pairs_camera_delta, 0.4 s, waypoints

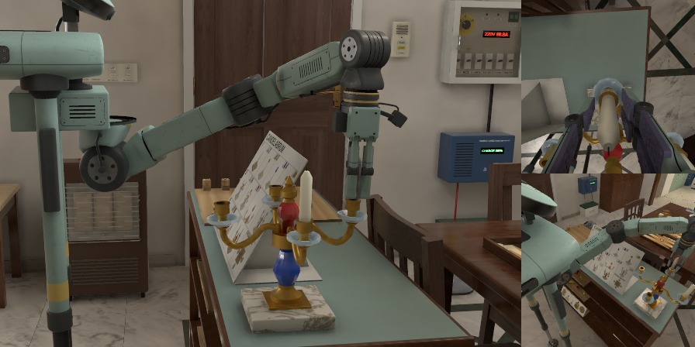R 172 22 1198, -4 98 20, 11 20 -97, 36. Base. Camera 515, 2 -98 -21

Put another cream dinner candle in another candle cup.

position x=-35 y=-14 z=+0 rotation rx=+0.0 ry=+0.0 rz=+0.1 | base forward=+0 left=+0 turn_left=+0.0
